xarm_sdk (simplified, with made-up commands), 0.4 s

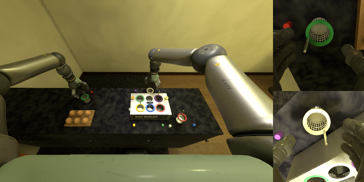R 664 -129 1013, 0 -1 -100, -55 -84 1, 78, tips 0 -49 145, 23 47 147, 0 47 147, -23 47 147. L 595 461 1008, 0 -1 -100, -97 24 0, 79, tips 0 49 145, 23 -47 147, 0 -47 147, -23 -47 147. Base. Head 0 52. Camera 132 2 1612, 62 0 -79, 0 -100 0
right.set_servo_cartesian([663.6, -129.3, 1012.7, 179.4, -0.3, -33.2])
right.set_gripper_position(527)
right.move_thumb(0.0, -48.9, 145.0)
right.move_index(23.0, 47.1, 146.9)
right.move_middle(0.0, 46.9, 146.5)
right.move_ring(-23.0, 46.9, 146.8)
left.set_servo_cartesian([595.3, 460.7, 1007.5, -179.9, -0.5, -104.0])
left.set_gripper_position(530)
left.move_thumb(0.0, 49.4, 144.8)
left.move_index(23.0, -47.1, 146.7)
left.move_middle(0.0, -46.9, 146.7)
left.move_ring(-23.0, -47.1, 147.0)
base.move(0.0, 0.0, 0.0)
head.move(0.0, 51.5)

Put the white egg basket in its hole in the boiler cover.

right.set_servo_cartesian([664.8, -128.4, 969.4, 179.3, -0.3, -27.9])
right.set_gripper_position(520)
right.move_thumb(0.0, -48.5, 145.0)
right.move_index(23.0, 47.4, 146.9)
right.move_middle(0.0, 46.1, 146.5)
right.move_ring(-23.0, 47.2, 146.8)
left.set_servo_cartesian([595.4, 463.3, 953.7, -179.8, -0.5, -104.0])
left.set_gripper_position(465)
left.move_thumb(0.0, 44.4, 144.8)
left.move_index(23.0, -42.1, 146.7)
left.move_middle(0.0, -41.9, 146.7)
left.move_ring(-23.0, -43.1, 147.0)
base.move(0.0, 0.1, 0.0)
